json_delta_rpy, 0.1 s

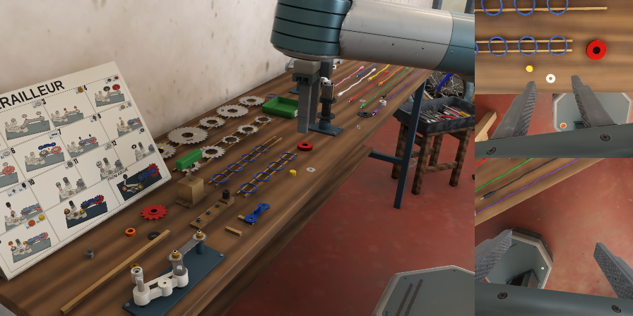R 327 -501 1009, 0 0 -100, -56 -83 0, 128. L 474 256 898, 0 1 -100, 13 -99 -1, 54. Base. Camera 55 1179 1323, 50 -74 -46, -83 -56 0

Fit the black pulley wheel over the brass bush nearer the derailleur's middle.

{"left": {"position": {"x": -0.3, "y": -24.4, "z": 2.0}, "rotation": {"roll": 0.0, "pitch": 0.0, "yaw": 0.4}}}
